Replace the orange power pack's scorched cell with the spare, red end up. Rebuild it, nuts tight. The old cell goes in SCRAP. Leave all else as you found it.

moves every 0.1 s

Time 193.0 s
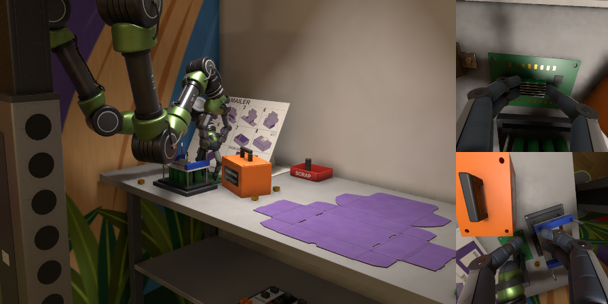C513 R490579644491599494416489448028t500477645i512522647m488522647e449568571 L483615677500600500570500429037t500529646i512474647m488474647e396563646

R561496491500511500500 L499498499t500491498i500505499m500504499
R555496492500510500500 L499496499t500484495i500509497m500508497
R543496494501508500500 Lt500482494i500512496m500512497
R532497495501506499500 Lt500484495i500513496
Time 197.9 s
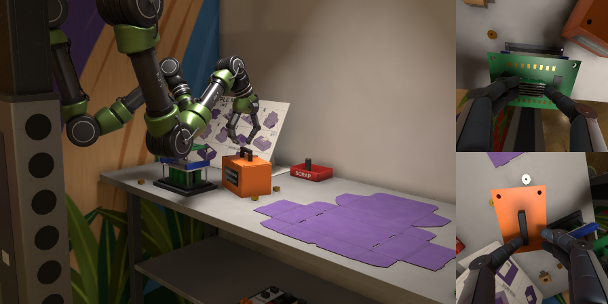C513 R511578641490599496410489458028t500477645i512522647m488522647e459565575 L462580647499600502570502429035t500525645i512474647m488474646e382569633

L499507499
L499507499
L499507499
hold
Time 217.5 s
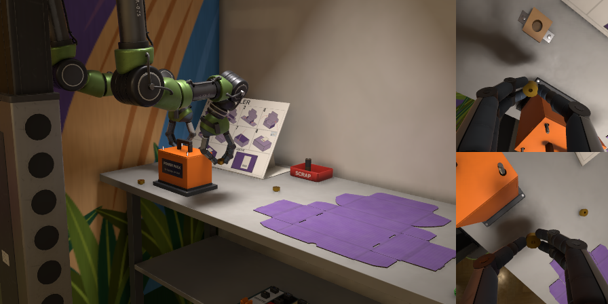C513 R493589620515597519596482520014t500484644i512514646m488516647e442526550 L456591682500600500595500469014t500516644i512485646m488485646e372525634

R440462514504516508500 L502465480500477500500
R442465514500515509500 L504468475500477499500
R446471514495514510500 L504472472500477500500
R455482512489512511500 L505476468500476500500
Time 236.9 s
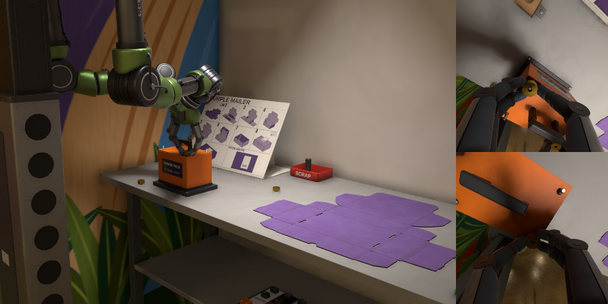C513 R466584629501600500595499470014t500484644i512514646m488515646e441526549 L459585665499600501594501467014t500515644i512483646m488486645e366526628

R500499500501563500500t500507498i500495498m500494498 L500498498500563500500
R500499500501563500500t500509497i500494498m500493498 L500499498500564499500t500491497
R500499500501564500500t500508498i500495499m500494498 L500498499499564499500
R500499500501562500500t500507498i500496499 L500498499499563500500t500492497i500509497
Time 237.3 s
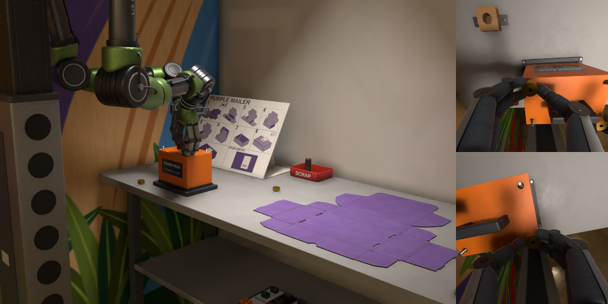C513 R466584629501600499555499416015t500483645i512515646m488515646e436526539 L459585665500600501552501415014t500515644i512482646m488485645e375525634

R500499500502549500500t500503499i500498499m500498499 L500498499499549500500t500497499i500504499m500503499
Rt500499500i500500499m500501500 Lt500501500i500499500m500499500
R499499499501499500500t500498500i500502500m500502500 L501499499500499500500t500502500i500498500m500498500
R498499499500471500500t500497500i500503500m500502500 L502499500500471500500t500503500i500497500m500498500
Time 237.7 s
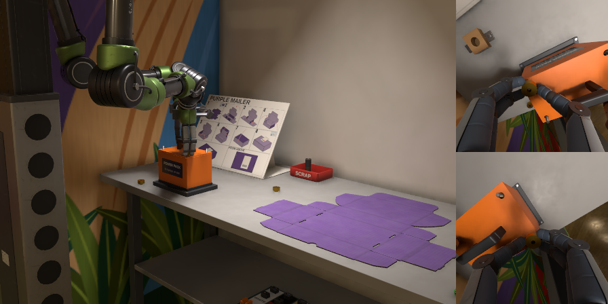C513 R466584629501600500530500405018t500481645i512516646m488517646e433525534 L459585665500600500527500404018t500516644i512480646m488482646e381524637

R498499499500451500500t500496500i500504500m500504500 L501499500500451500500t500504500i500497500m500497500
R498499499500441500500t500495500i500506500m500506500 L501499501500441500500i500497500
R499499500501437501500t500495500 L500500500500438499500i500499500m500499499
R498499500500436501500t500501501i500499501m500498501 L500499500500437499500t500500501i500502500m500501500
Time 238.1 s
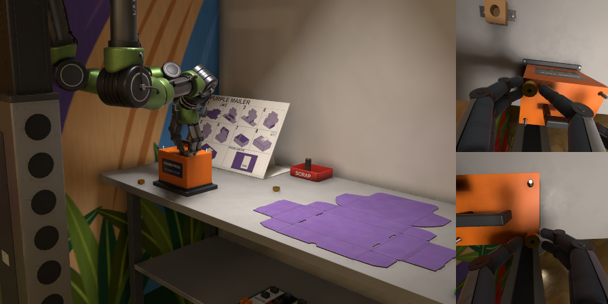C513 R466584628501600500580499439029t500476645i512522646m488523646e436526541 L460585665499600501577501437024t500520644i512477646m488479646e373525633

R499499499500436501500t500504500m500496500 L499499500500436499500t500498501i500505500m500503501
R499499499500437501500t500504500i500496500m500495500 L500499500500437498500m500503501
R499498499500451501500t500505500i500496500m500496500 L500499500500451498500i500505500m500504500
Rt500504499i500497499m500496499 Lt500496499i500503499
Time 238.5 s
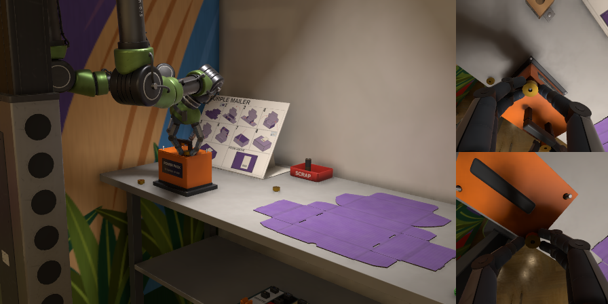C513 R466584628501600501600499497020t500481645i512518647m488517647e442526551 L459585665499600500600501494019t500518645i512482647m488482647e365526628

R499499500500502501500t500510496i500492497m500492497 L500499498500502499500t500489496i500507497m500507497
R499499500500529500500t500515493i500487495m500488495 L500499498500529500500t500483492i500512495m500513495
R499499500500549500500t500515493i500487495m500487495 L499499498500549500500t500485493
R500499500500559500500t500515494i500487496 L499498498500559500500t500485494i500512496
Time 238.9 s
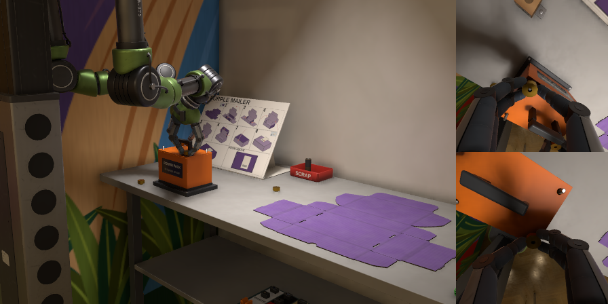C513 R466584629501600500595499470014t500484644i512515645m488515646e441526549 L459585665499600501594501467014t500515644i512483646m488484646e367526629

R500499500500563500500m500487496 L499498498500563499500t500485494i500513496m500512496
R500499500501564500500t500515494 L499498498500564499500t500484493i500513495
R499499500501564500500 L500498499499564499500
R500499500502563500500t500513495i500490496m500490496 L500498499499563500500t500487495i500511496m500510496
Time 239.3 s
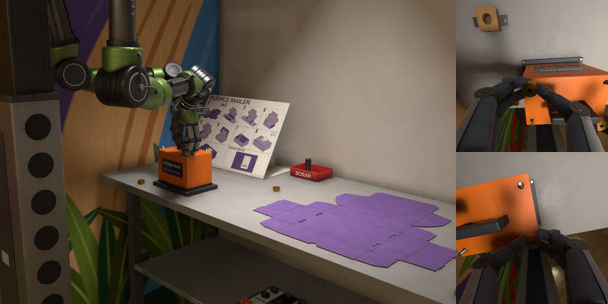C513 R466584629501600499562499421014t500484644i512515646m488515646e436526539 L459585665500600501559501419014t500515644i512484646m488484646e375525634

R499499500502549500500t500505498i500496498m500496498 L500498499499549500500t500495498i500505498m500504498
Rt500499500i500501500m500501500 Lt500501500i500499500m500499500
R499499499501499500500t500498500i500502500m500502500 L501498499500499500500t500502500i500498500m500499500
R498499499500472500500t500497500i500502500m500502500 L501498500500471500500t500503500i500498500m500498500
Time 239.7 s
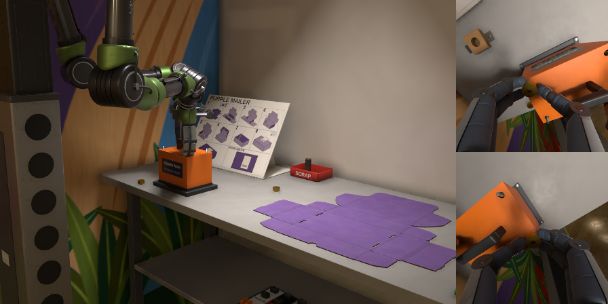C513 R466584629500600500530500405018t500482644i512517646m488517646e433525534 L459585665500600501527500404018t500517644i512481646m488481646e381524637

R498499499500452500500t500496500i500503500m500503500 L501499500500451500500t500504500i500497500m500497500
R498499499500441500500t500495500i500506500m500506500 L500499500500441500500i500496500
R499499500501437500500t500496501 L499499500500437499500i500498500
R499499500501436501500t500500501i500498500m500498500 L500499500500436499500t500500501i500502500m500502500
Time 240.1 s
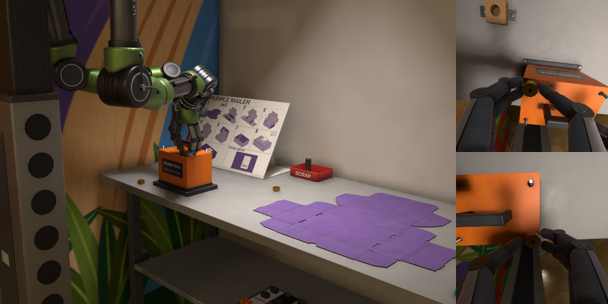C513 R466584629501600500580499439028t500477645i512522646m488522646e436526541 L459585665499600501578501437025t500520644i512478646m488479646e373525633

R499499499500436501500t500502501 L500499500500436498500t500498501i500504500m500504500
R499499499500437501500t500503501 L500499499500438498500m500504500
R498498499499451501500t500504500i500496500m500497500 L500499499500452498500t500497500i500504500m500503500
Rt500501500i500501500m500500501 Lt500497499m500503499
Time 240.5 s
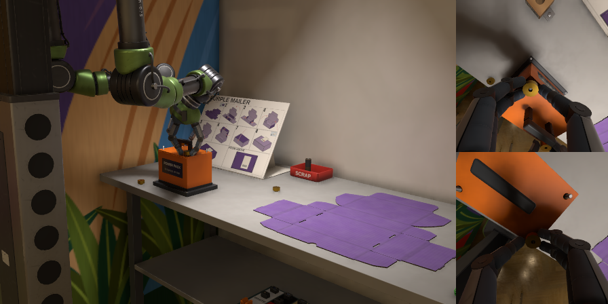C513 R466584629501600501600499497020t500480645i512517646m488518646e442526551 L459585665499600500600501494019t500518645i512482646m488483646e365526628

R499499499500501500500t500505498i500497499m500496499 L500499499500501499500t500491497i500507498m500507498
R500499500500529500500t500511495i500491497m500490496 L500499499500529500500t500485494i500511496m500511496
R500500500500549500500t500517492i500486495m500485494 L500499498500549500500t500486494i500512495m500511496
R499499500500559501500t500514494i500489496m500487495 L500499498500559500500t500488495i500511496m500509497
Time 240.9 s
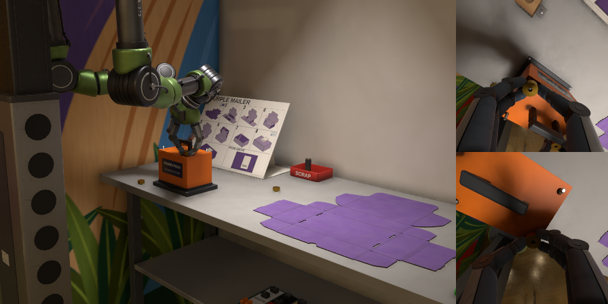C513 R466584629501600500595499470014t500484643i512515645m488515646e441526549 L459585665499600501594501467015t500516644i512482646m488485646e367526628

R500499500501563500500t500510497i500493498m500491497 L500498499500563499500t500488495i500512496m500510497
R500499500501564500500t500512496i500491497m500490497 L500498499499564499500t500486494i500514495m500511496
R500499500501564500500t500514495i500490497m500488496 L500498499499565499500
R500499500501563500500t500513495i500491497m500489496 L500498499499564500500t500488495i500512496m500509497
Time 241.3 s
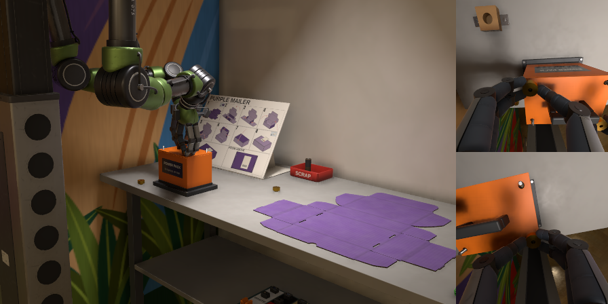C513 R466584629501600499562499422014t500484644i512515645m488515646e436526540 L459585665500600501560501420015t500515644i512482646m488485646e375525634

R500499500502549500500t500505498i500496498m500496498 L500498499499550500500t500495499i500505499m500504499
Rt500499500i500501500m500501500 Lt500501500i500499500m500499500
R499499499502499500500t500498500i500502500m500502500 L501498499499499500500t500502500i500498500m500498500
R498499499501472500500t500497500i500503500m500503500 L501499499500472500500t500503500i500497500m500497500
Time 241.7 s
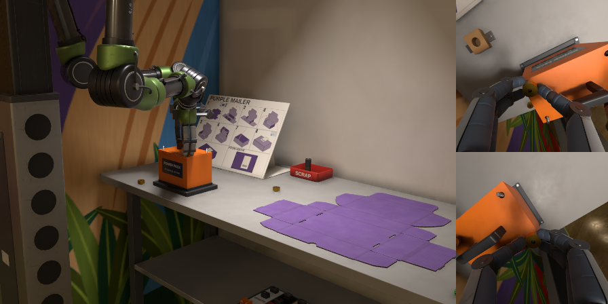C513 R466584629500600500530500405018t500482644i512517646m488517646e433525534 L459585665500600501527501404019t500517644i512481646m488482647e381524637

R498499499500452500500t500496500i500503500m500503500 L500499499500452500500t500504500i500496500m500497500
R498499499500441500500 L500499500500442499500m500498499
R499499500500437500500 L499499500500438499500i500499500
R499499499500436500500t500499502i500499501m500499501 L500499500500436499500t500499501i500503500m500502500
